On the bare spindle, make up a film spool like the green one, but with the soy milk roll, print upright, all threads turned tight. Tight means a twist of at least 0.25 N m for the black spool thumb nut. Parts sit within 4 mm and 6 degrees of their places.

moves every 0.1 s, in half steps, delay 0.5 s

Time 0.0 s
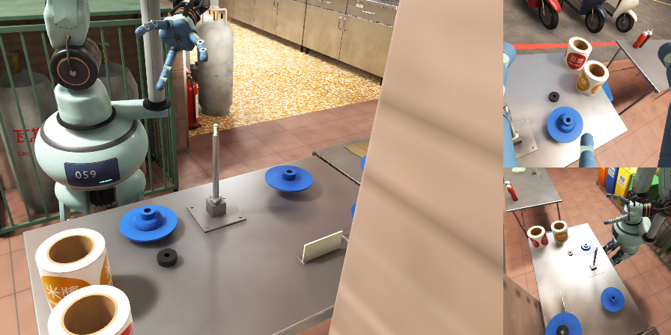C531 R459568479490533406402513514142t500418647i571541647m429541647e399493519

hold
R499502499
R492508497503504500500
R482518493507512501500
R472530488511518503500
R459540487516526504500
R445550487520534503500
R435558491524542502500
R426564499527548502500
R418570508530558502500
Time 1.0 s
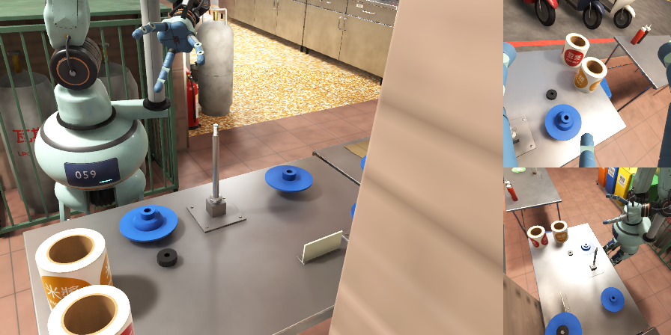C531 R457570479487535407403512519142t500418647i571541647m429541647e399493519

R416572521533566499500
R422570535533572496500
R429568548530580493500
R443564559530586490500
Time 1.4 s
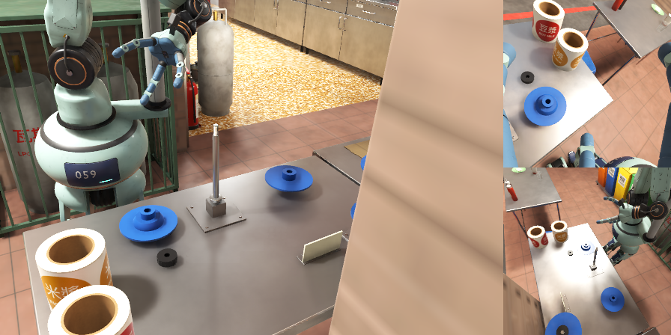C531 R445581476464547419410506543142t500418647i571541647m429541647e402494517

R463558568528592489500
R485550568524598487500
R508544562521604487500
R531540554521606487500
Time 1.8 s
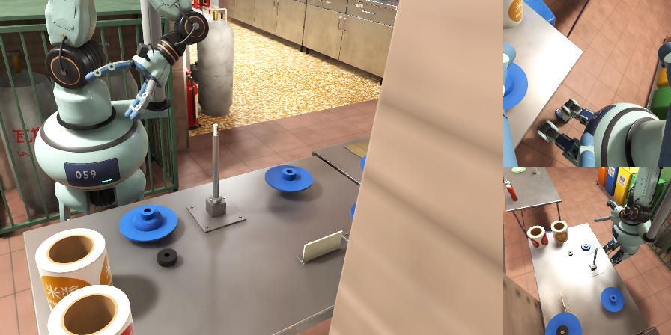C531 R426597481434562457440492580142t500418647i571541647m429541647e406495514

R549534544521606487500
R563528527521608487500
R574524501518608487500
R577524469517608489500
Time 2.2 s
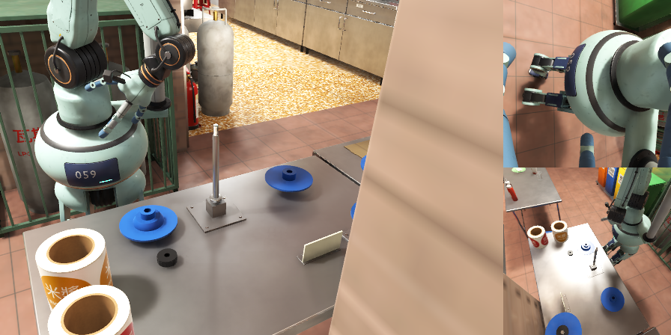C531 R417610497432570520503475597142t500418647i571541647m429541647e410498506

R570522440513604490500
R557522416509602494500
R538524398506598497500
R516526388506592500500
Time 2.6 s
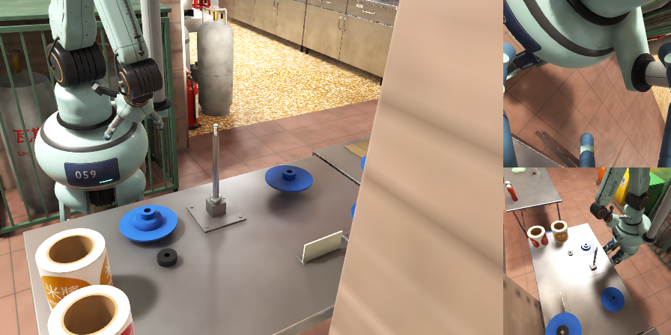C531 R425617507469568566561461569142t500418647i571541647m429541647e409501495

R497526385504586501500
R481526390503578503500
R470524401503570503500
R462522416504560504500
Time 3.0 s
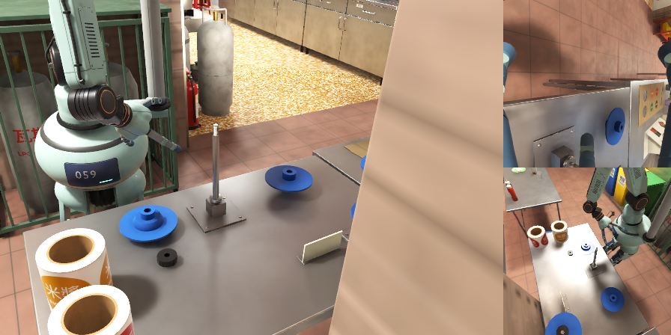C531 R444623495540559570587451492142t500418647i571541647m429541647e404506483

R460520428503552506500
R464516443501540504500
R468514459501530504500
R479508476500520503500
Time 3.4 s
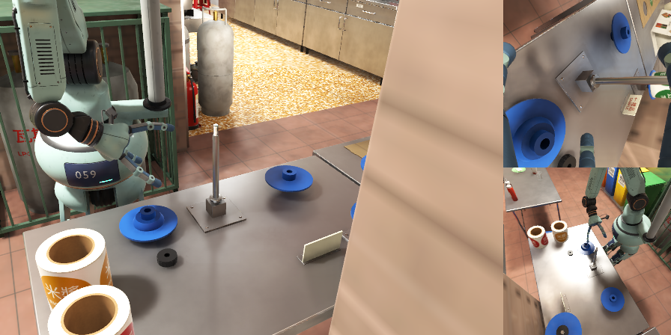C531 R445628469574558534564453439142t500418647i571541647m429541647e396509475

R492504489
R497502497500504500500
hold
hold
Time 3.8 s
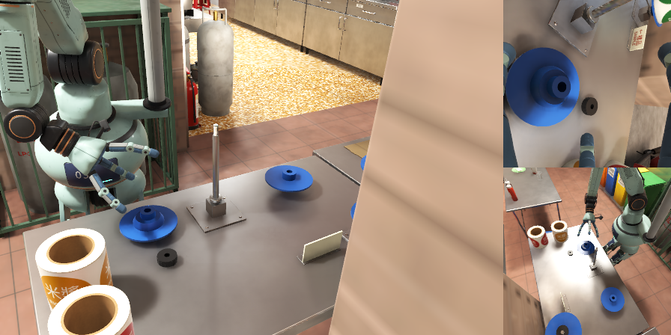C531 R437633452580559505537457418142t500418647i571541647m429541647e390511472

R510508499t500504500i496498500m504498500
R518520499t500512500i490494500m510494500
R521524499t500512500i490494500m510494500
R521524499500498500500t500510500i491495500m509495500
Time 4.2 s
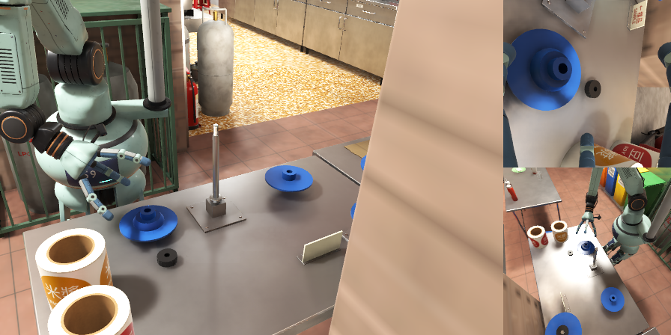C531 R434634449580560497529457414142t500418647i571541647m429541647e388512471

R521522499t500506500i491495500m509495500
R523522497t500505500i491495500m509495500
R523524497t500505500i491495500m509495500
R524526499t500506500i497498500m503498500
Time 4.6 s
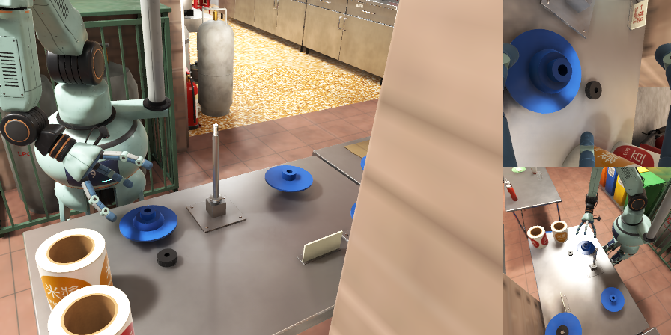C531 R435636448580560497529457414137t500423647i566538647m434538647e389513469

R527528499t500507500i497498500m503498500
R525528500t500499500i496498500m504498500
R517518500t500508501i483490499m517490499
Rt500503500i499500500m501500500
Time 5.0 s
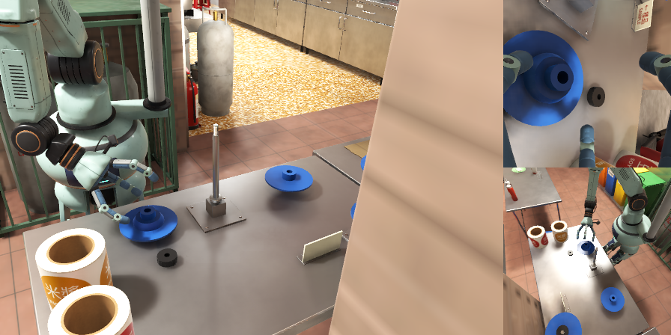C531 R440641448580560498530457415111t500434647i554531647m446531647e392518465

Rt500507499i496497499m505497499
Rt500500499i508504500m492504500
R499500499t500502500i496498500m504498500
R497500489501502501500t500504500m504498500
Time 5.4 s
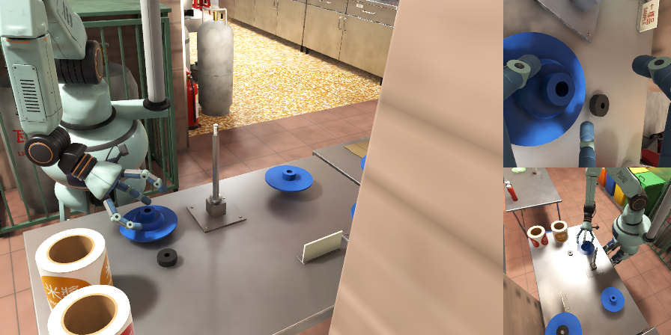C531 R446647448580560498530457415099t500441647i549528647m451528647e397523460

R496500479501504501500i496498500m504498500
R496500484503504500500t500505500i496498500m504498500
Rt500499500i496497500m504497500
R500502500503502500500t500499500i496497500m504497500
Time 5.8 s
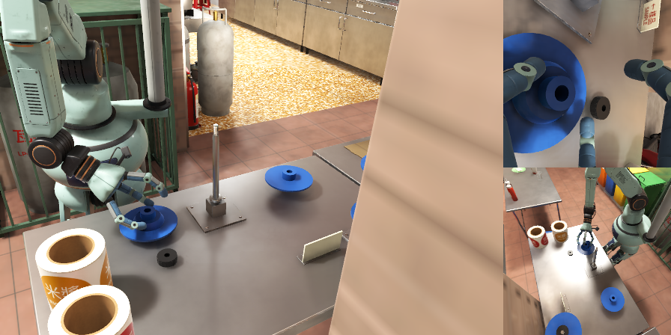C531 R447648448580560498530457415086t500446647i543525647m457525647e397524459

R500502500504504501500i495497500m504497500
R500502500i495497500m505498500
R500502500504502499500i495497500m505498500
R499502499504502499500i495497500m505498500
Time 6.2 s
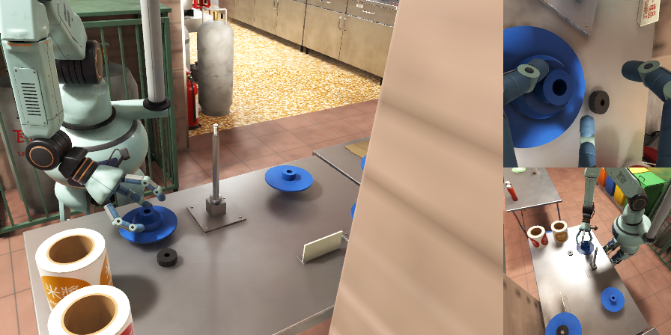C531 R446648445580560497528459413080t500450647i540523647m460523647e397524459

R499502499504504499500i495497500m505497500
Ri495497500m505497500
R497500500504502501500i495497500m505497500
R499502499506504500500i495497500m505497500
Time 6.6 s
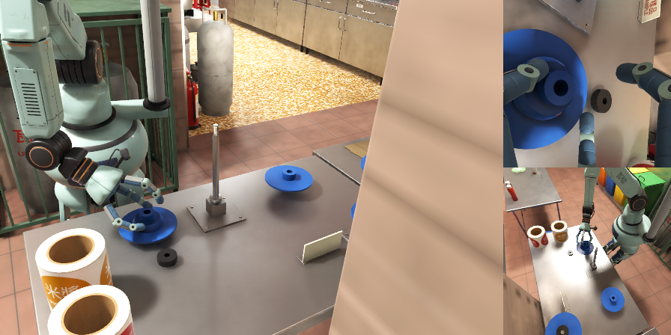C531 R446649445579561497527461412072t500449647i535520647m465520647e397524459

R499502499506504500500i495497500m505497500
R499502499i495497500m505497500
R499502499503502500500i495497500m505497500
R497502500506504500500i495497500m505497500
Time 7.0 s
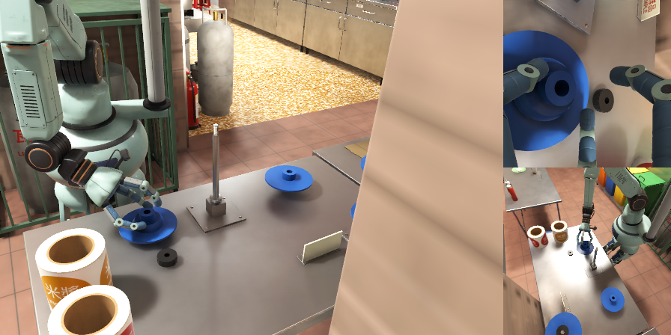C531 R446649445580560497524463410063t500449647i529517647m471517647e397524458

R497502500506504500500i495497500m505497500
R499502499506504500500i495497500m505497500
R499502499507506499500i494497500m505497500
R499504499508506500500i494497500m505497500
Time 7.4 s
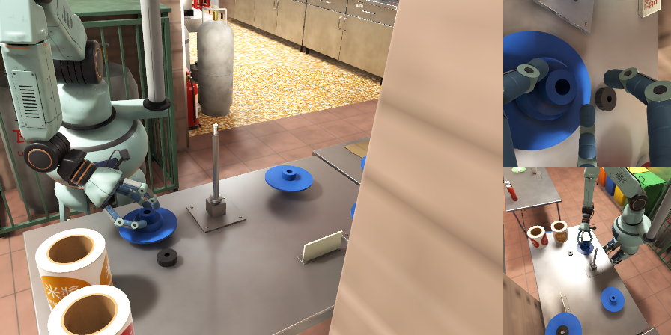C531 R445649445579561497522466409056t500449647i524514647m476514647e396525458

R496504499508506500500i494497500m505497500
R496504499508506500500i494497500m505497500
R497504497508508500500i494497500m505497500
R499504499508508500500i494497499m505497499
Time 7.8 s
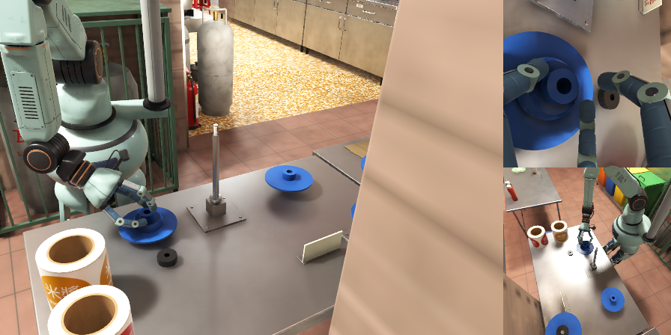C531 R445650445579561497520470407047t500449647i519510647m481511647e396525458

R497504500510506499500i494496499m505497499
R496504499510506499500m505497500
R496504499508508500500m504497500
R496504499508508500500t500502499i497499498m503499498
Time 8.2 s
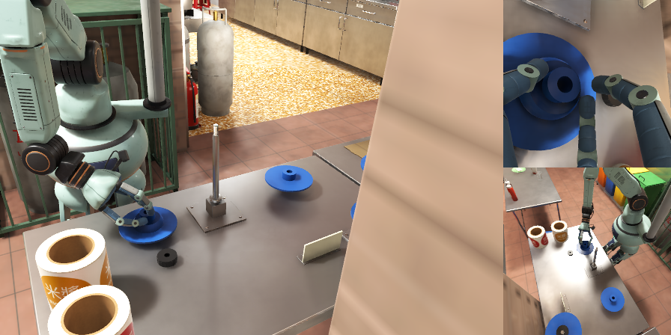C531 R444650444579561497516475404038t500449647i512507647m487508647e396526457

R497504500510508499500t500507499i492496495m507497495
R499506499510508499500t500505500i497500499m504499499
R496506499511508500500t500505500
R496504501511506500500t500502500i495499498m504499498
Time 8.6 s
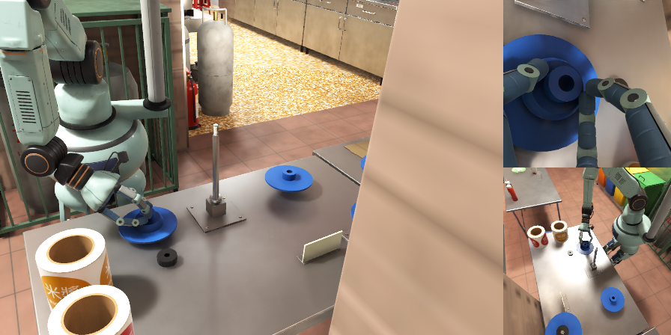C531 R444651444580560498511482402029t500449647i506503647m492505647e395527456

R497504503508506500500t500506500i490496494m509496494
R499504504t500509499i485493491m513493491
R500502506m512494492
Rt500510498i484493491m513493492
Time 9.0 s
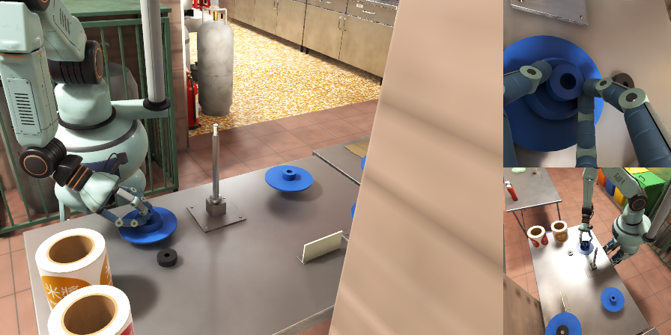C531 R443652444580560497503490401024t500453646i506501647m493502646e395528456

R501500501500500500500
hold
hold
R500502500m514494492
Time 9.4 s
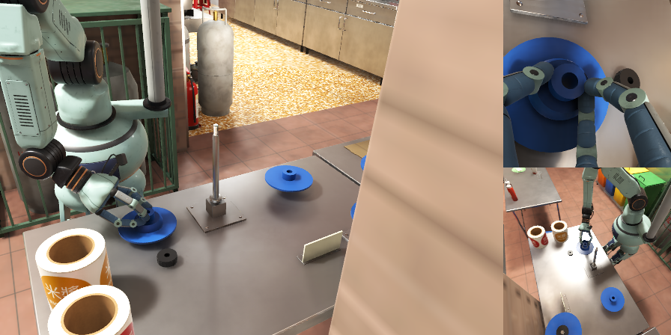C531 R442653444580560497499496400022t500455647i506502647m494502646e394528455

hold
hold
R501476501
R506448503
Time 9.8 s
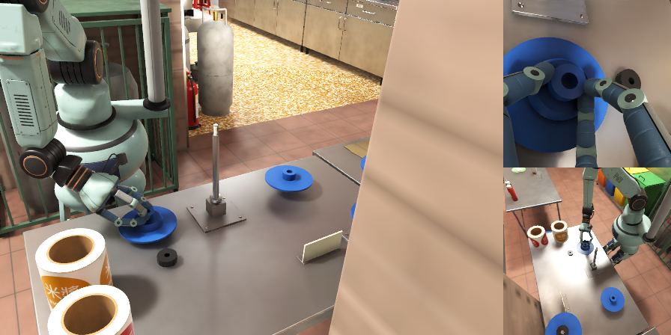C531 R442653445580560497499496400021t500455646i505501647m494502646e394528455

R513420507500498500500t500506499i489495493m510496494
R521404513t500507499i488495493m511495494
R527398516500498500500t500508499i487494492m512495493
R531396514500496500500t500509499i486493491m514494492
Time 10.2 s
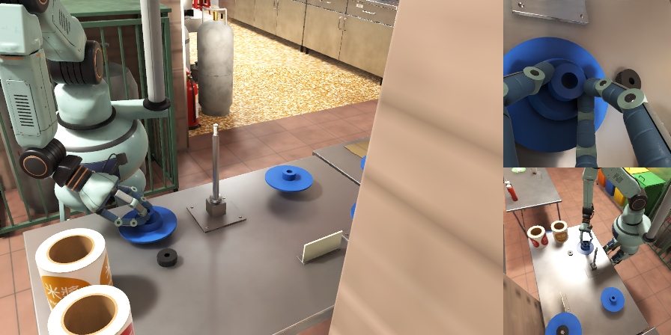C531 R442653445580560497499496400021t500455646i505501647m494502646e394528455

R531394514t500510498i485493490m514493491
R531394514501496499500
R531396514501496499500i485493491
R531396514501496499500
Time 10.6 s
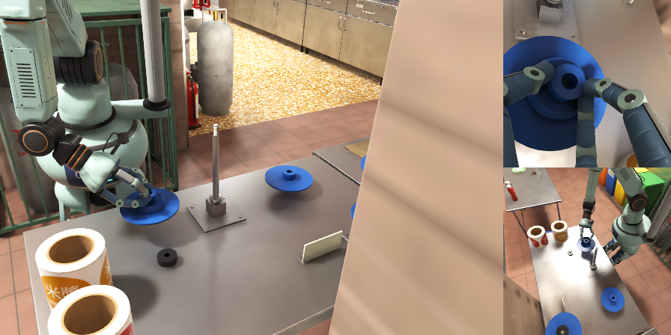C531 R445637446579561497500496400022t500455646i505501647m494502647e395514469

R531396517501496499500
R534400517501496499500
R548412523501492499500
R565432529501490499500
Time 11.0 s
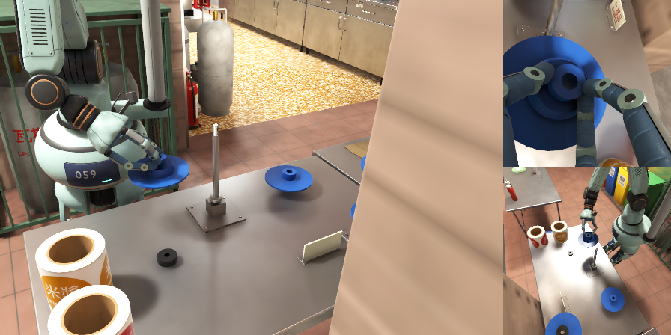C531 R452614449579561499502496400021t500456646i505501647m494502647e395500492

R579470535501488499500
R586500536501486496500
R572516530501488496500
R549516522500492497500
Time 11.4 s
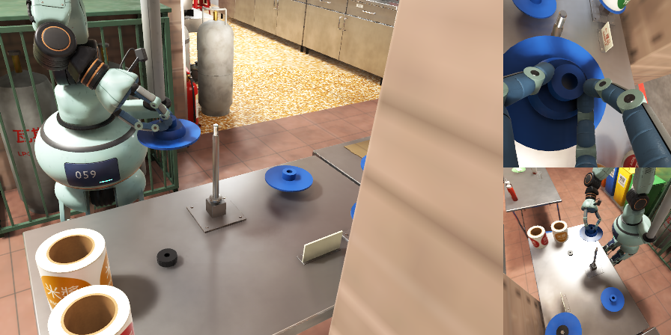C531 R458594452579561501504496400021t500456646i505501647m494502647e391493513

R525510512
R507504504501498499500
hold
hold
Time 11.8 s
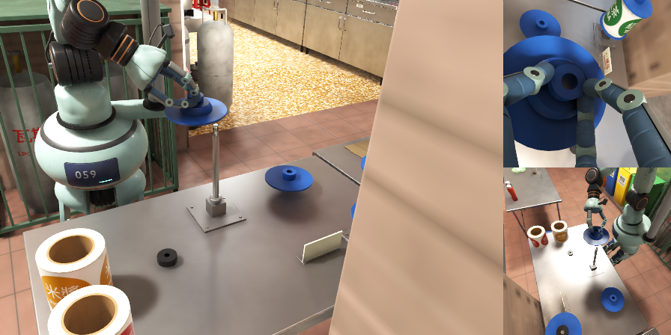C531 R476583460579560508513497401021t500456646i505501647m494502647e390493516

R500500500
R503500500497500500500
R508502500493500501500
R511504500493500501500
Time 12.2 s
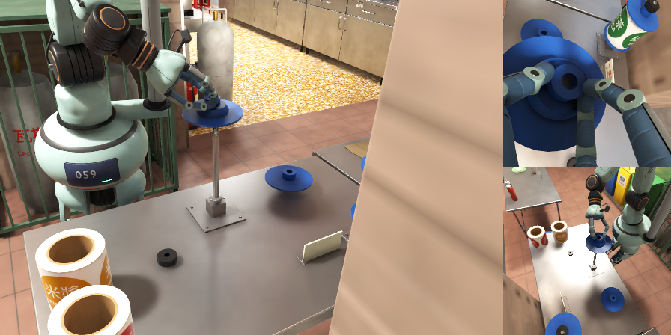C531 R483585464580559512517497401021t500456646i505501647m494502647e393494512

R508506500494500503500
R503508500
R500510500
R499512499
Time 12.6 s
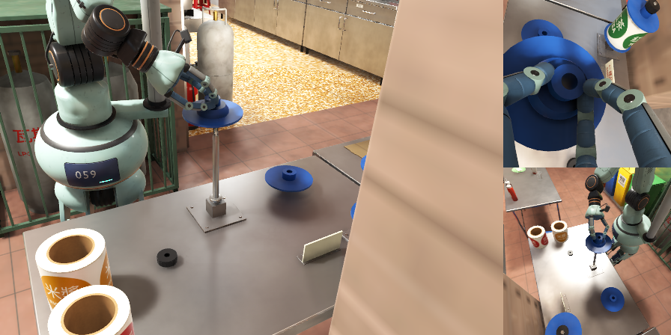C531 R483585463580559511517496401021t500456646i505501647m494502647e393494512

R499510499
R500510500
R500510500
R500512500
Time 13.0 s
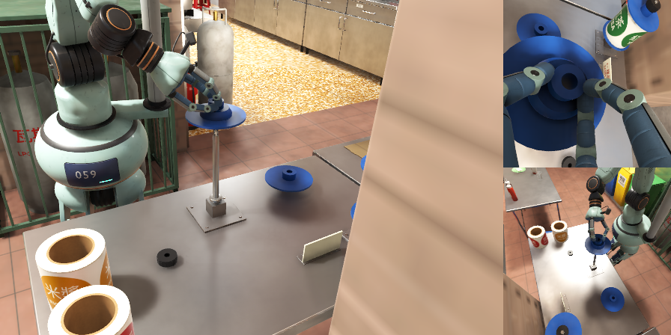C531 R485587464579561509517492402021t500456646i505501647m494502647e393494512

R500510500
R500510500
R500510500
R500510500
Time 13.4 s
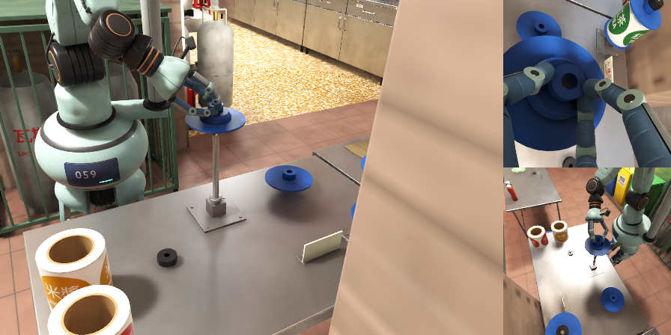C531 R484589463579561509517492402021t500456646i505501647m494502647e394494510

R500512500
R500512500
R500510500
R500508500
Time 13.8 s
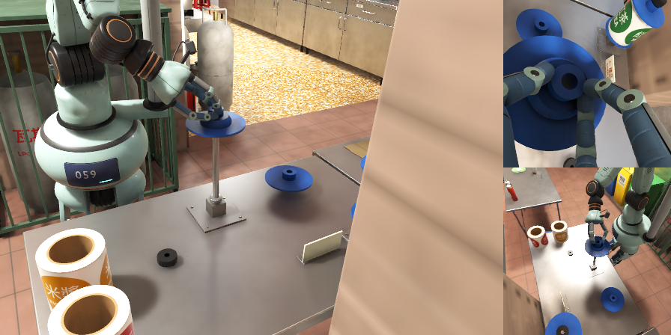C531 R484592463579561509517492402021t500456646i505501647m494502647e395495509

hold
hold
R500522500499500499500
R500546500
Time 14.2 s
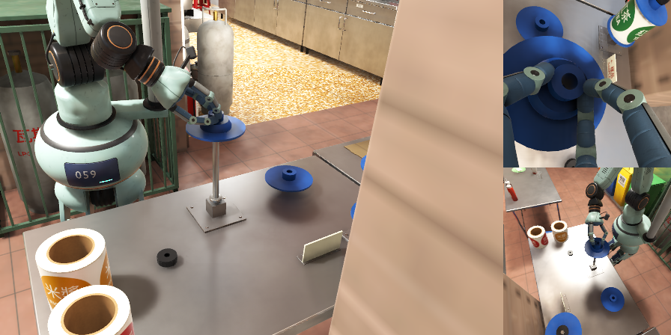C531 R485594463579561509517492402021t500456646i505501647m494502647e397495507

R501560499
R500566500
R500570500
R500570500
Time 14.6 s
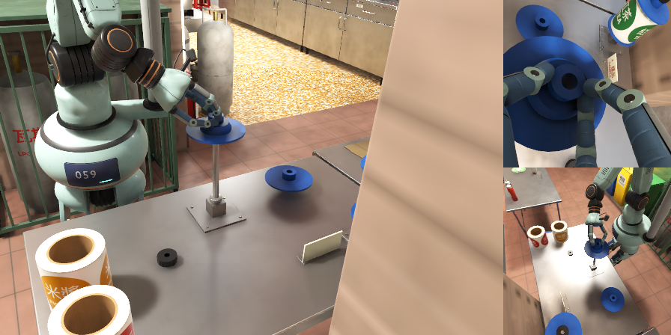C531 R485596463579561509517492402021t500456646i505501647m494502647e397495506

R500568500500502500500
R501570499
R500568497
R500566497
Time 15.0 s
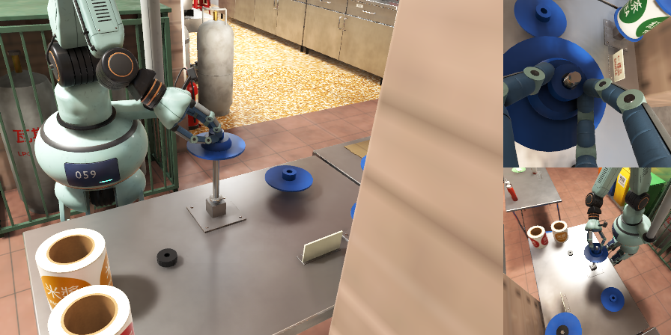C531 R485608463579561509517492402021t500456646i505501647m494502647e403499498

R500554500
R500542500
R500530500
R500522500
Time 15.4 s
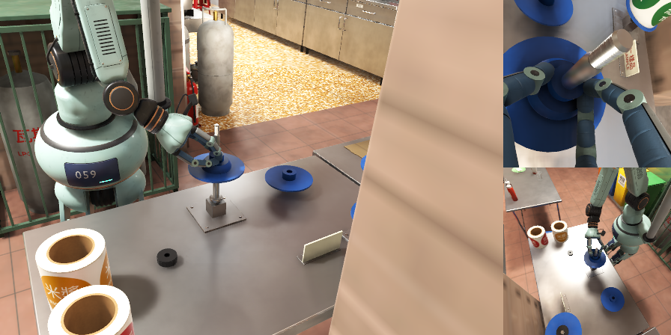C531 R485621463579561509517492402021t500456646i505501647m493502647e412506486

R500512500
R500504500
hold
hold
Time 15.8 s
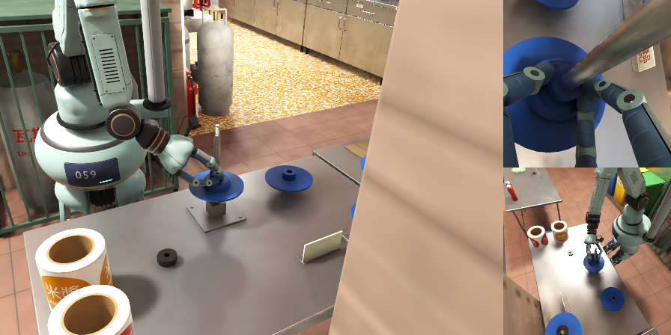C531 R485636463579561509517492402021t500456646i505501647m493502647e418514477

hold
R503500500492494500500t500509499i487494492m513495493
R507498501484488498500t500504500i494497497m506497497
R508494503477484497500t500499500i501500500m499500500
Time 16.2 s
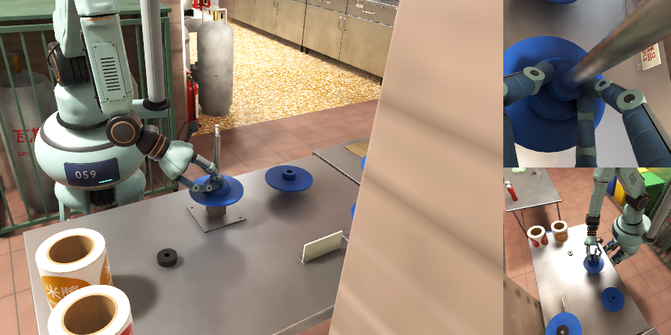C531 R485639463579561509517492402021t500456646i505501647m494501647e420516475

R508492503475482497500t500497500i502501500m498501500
R506490503477484497500t500496500i504503500m497502499
R500486503480486497500t500487500i517511499m484511499
R489480503484488498500t500475500i536522500m468520500
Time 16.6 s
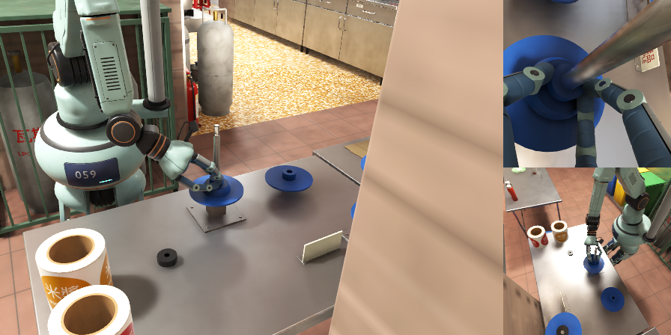C531 R485638463579561509520489403021t500455646i505501647m493502647e420516475

R476476501489490500500i534521500m469520501
R459470498t500490500i527516500m475516500
R445466490497500500500t500505500i510507499m489507499
R434464467500508506500t500504500i508505499m492505499
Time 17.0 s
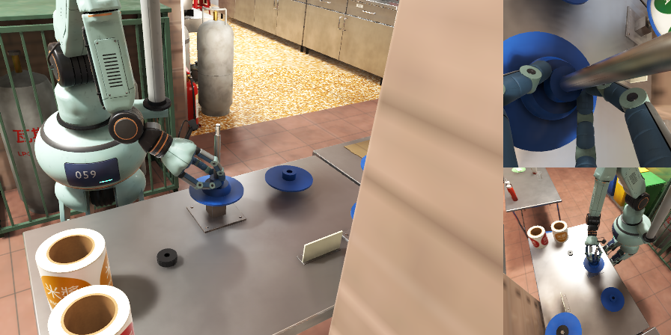C531 R486637464579560509531472409029t500451646i508503647m490503647e419515477

R433466443501516513500i506504499m493504499
R447476423503524520500t500502500
R465488411503528523500t500501500i506503500m494504500
R475494401504528524500t500504500i504502500
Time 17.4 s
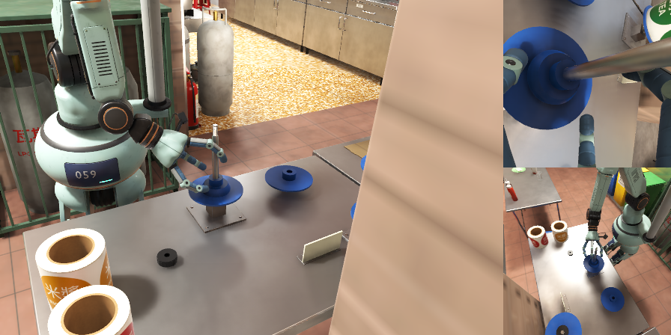C531 R479631464579561509536466413096t500429647i543524648m458524647e414511480

R477496399505528525500t500502500i505503500m495503500
R477496397505528525500
R477496397505526525500t500497500i505503500m495503500
R475496395505526525500t500497500
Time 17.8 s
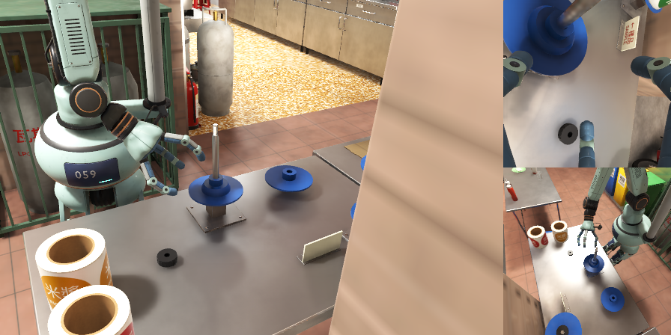C531 R466624450573569499527470408104t500434647i549528647m451528646e404504486

R474496394507526527500t500496500i504502500m496502500
R474496394507524527500t500497500i503502500m497502500
R475496395505520525500t500496500i504502500m496502500
R475496392508520526500t500496500i504502500m496502500
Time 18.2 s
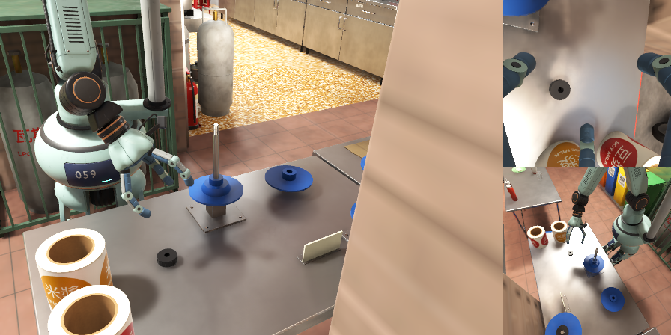C531 R461624427558581488512477403110t500437647i554531647m446531647e403504485

R477496394508520526500t500495500i504502500m496502500
R475498392508518526500t500496500i504502500m496502500
R474496391507516524500t500496500i504503500m496502500
R474496394507514524500t500496500i504502500m497502500
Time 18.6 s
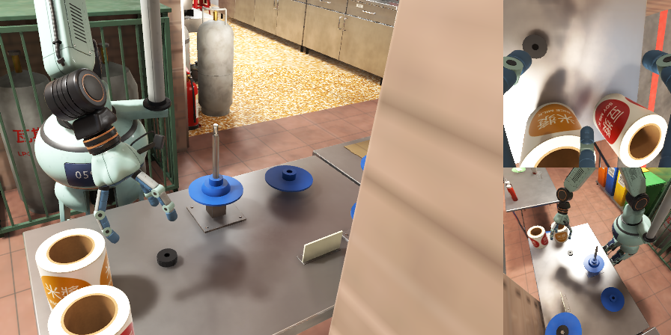C531 R455623403539591484499483401120t500432647i559534647m441534647e405509478

R478496401507514521500t500496500i503502500m497502500
R484496418506510517500
R489496441504506513500
R495498472
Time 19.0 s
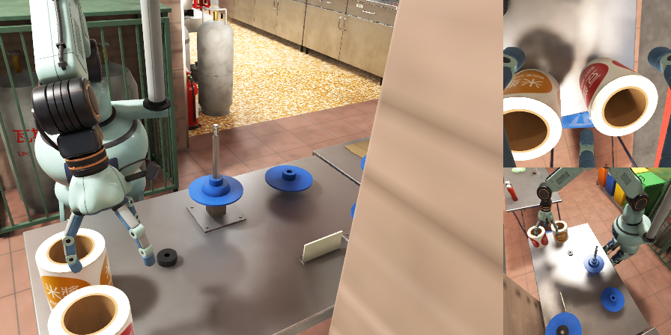C531 R449622380520597487488489401131t500426647i564536647m436537647e409521465

hold
R501496499
R501498499500500500500
hold
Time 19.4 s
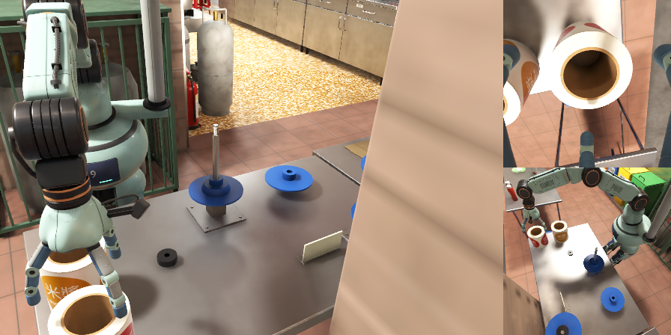C531 R444622362506599491482492402140t500422647i567539647m433539647e413543450

hold
R499526501
R497552503
R497562503500502500500
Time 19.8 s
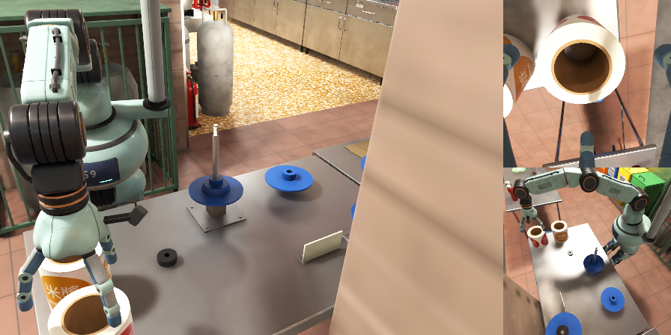C531 R443621359503600492481492402140t500422647i568539647m432539647e414550447

R500562503t500506500i496498500m504498500
R501554501
R500546500m504498500
R500528500t500502500i497498500m504498500
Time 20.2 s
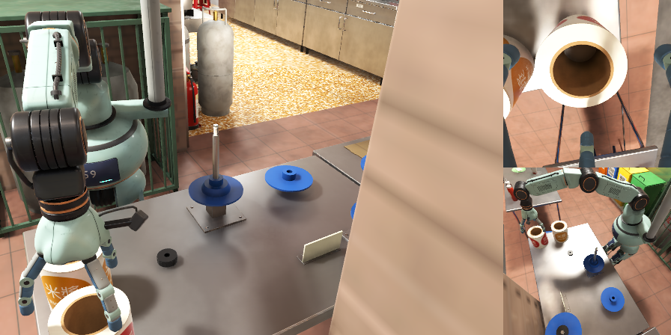C531 R443625359503600492481493402140t500422647i568539647m432539647e414551446

Rt500502500i497498500m504498500
Ri497498500m504498500
Rt500502500i497498500m503498500
Rt500503500i497498500m503498500
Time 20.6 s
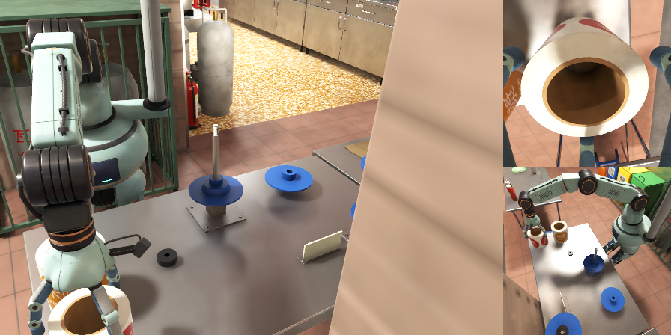C531 R443638359503600492480492402131t500427647i564537647m436537647e415554445

Rt500503500i497498500m504498500
Rt500503500i497498500m504498500
Rt500503500i497498500m499500500
Rt500503500i496498500
Rt500498500
Rt500504501i494497501m508495501
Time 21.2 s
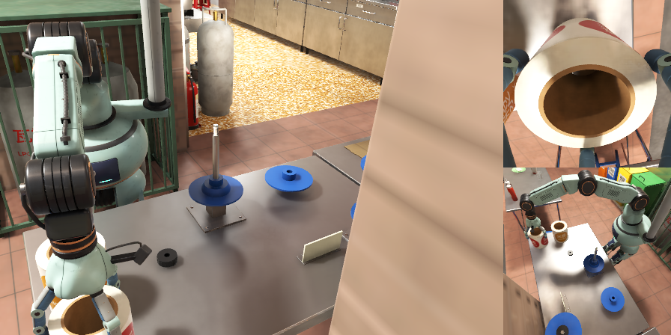C531 R443640359503600492480492402120t500431647i559534647m442534647e415555445

Rt500517501i480488501m523487501
R499496501t500528499i466480496m536479497
R501476504t500530498i463478494m539478495
R507450513500498500500i463478494
R520426534499494499500i463479494
R532414561500492500500
R540416575500490500500m537477495
R543424581501488501500
